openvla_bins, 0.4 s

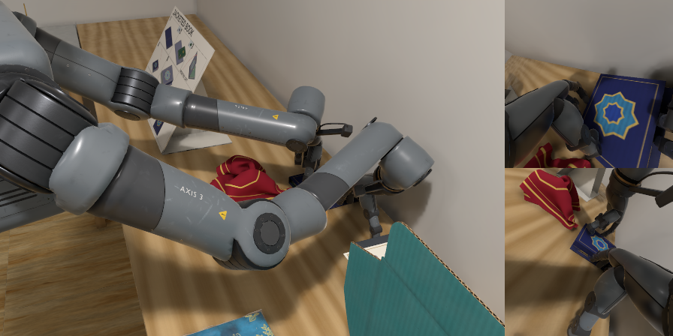R 227 107 1051, 2 85 53, -29 -50 81, 96, tips 17 -22 117, 30 118 118, 6 115 120, -19 116 116. L 136 20 1179, -5 92 38, -18 36 -91, 34, tips 17 -12 110, 27 -82 112, 6 -44 75, -13 -41 67. Base. Camera 1448, 1 -84 -54

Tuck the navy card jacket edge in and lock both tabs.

126 127 128 124 125 142 255 128 128 128 128 127 128 128 128 128 128 128 128 128 129 128 135 128 126 50 128 128 128 128 129 128 128 128 128 128 128 128 128 128 128
